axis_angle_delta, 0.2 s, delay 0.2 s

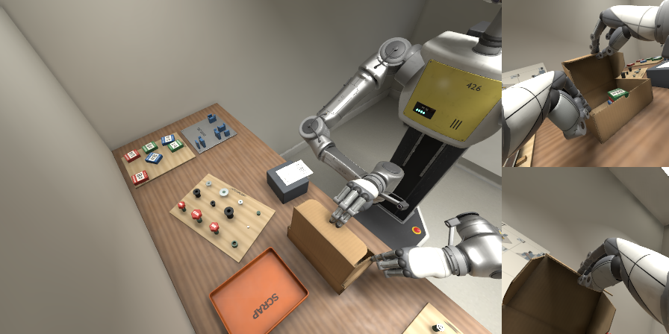R 688 51 196, 92 -1 -40, 40 -1 92, 2, tips 17 43 135, 26 60 135, 9 64 136, -11 47 60. L 636 165 86, 32 -52 -80, -80 30 -51, 0, tips 23 -48 86, 18 -54 135, 7 -47 81, -11 -44 72. Base. Camera 1000 174 748, -34 -56 -75, -80 59 -8

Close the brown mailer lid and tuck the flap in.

right position: 0.4 0.0 -0.9; rotation: -0.17 0.98 0.05 2.9; gripper: 0.0; thumb: 0.1 1.1 -0.4; index: -0.1 -0.5 -0.2; middle: -0.2 -0.8 -0.3; ring: 0.0 -0.1 0.0
left position: 0.2 0.0 -0.7; rotation: 0.35 0.94 -0.05 0.7; thumb: 0.0 0.0 0.0; index: 0.0 0.3 -0.1; middle: -0.1 0.0 0.0; ring: 0.0 0.0 0.0
base: 0.0 0.0 0.0
